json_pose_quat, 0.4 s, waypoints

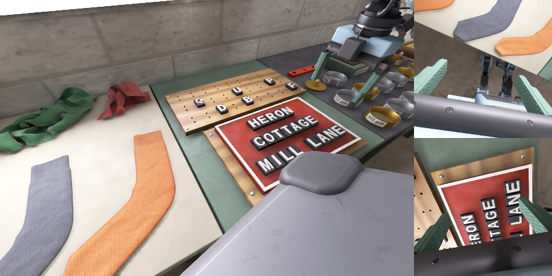R 319 -554 941, 0 -1 -100, -98 19 0, 110. L 378 210 1134, 0 0 -100, 0 -100 0, 110. Base. Head -38 48. Camera 216 -48 1171, 53 -41 -74, -61 -79 0
{"right": {"position": [0.319, -0.554, 0.941], "rotation": [0.002, 0.637, -0.771, 0.003], "gripper": 0.110}, "left": {"position": [0.378, 0.210, 1.134], "rotation": [0.001, 1.000, 0.000, 0.000], "gripper": 0.110}, "base": [0.000, 0.000, 0.000], "head": [-0.662, 0.838]}

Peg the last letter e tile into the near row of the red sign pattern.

{"done": true}
